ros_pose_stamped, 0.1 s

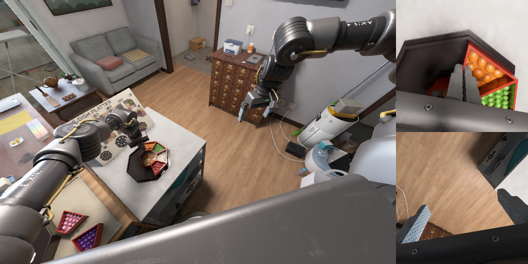R 454 -344 364, 0 0 -100, 0 100 0, 110. L 628 216 45, 0 0 -100, 31 -95 0, 2. Base. Head -14 52. Camera 123 -18 771, 59 -15 -79, -24 -97 0
right_pose: {position: {x: 0.4541, y: -0.3438, z: 0.3637}, orientation: {x: 0.000, y: -1.000, z: 0.000, w: 0.000}}
right_gripper: {position: 0.1100}
left_pose: {position: {x: 0.6277, y: 0.2157, z: 0.0449}, orientation: {x: 0.987, y: 0.158, z: 0.000, w: 0.001}}
left_gripper: {position: 0.0020}
base: {forward: 0.0000, left: 0.0000, turn_left: 0.000}
head: {pan: -0.240, tilt: 0.911}

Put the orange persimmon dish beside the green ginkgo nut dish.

right_pose: {position: {x: 0.4539, y: -0.3436, z: 0.3639}, orientation: {x: 0.000, y: -1.000, z: 0.000, w: 0.000}}
left_pose: {position: {x: 0.6275, y: 0.2159, z: 0.0413}, orientation: {x: 0.987, y: 0.158, z: 0.001, w: 0.001}}
left_gripper: {position: 0.0000}
base: {forward: 0.0000, left: 0.0001, turn_left: 0.000}
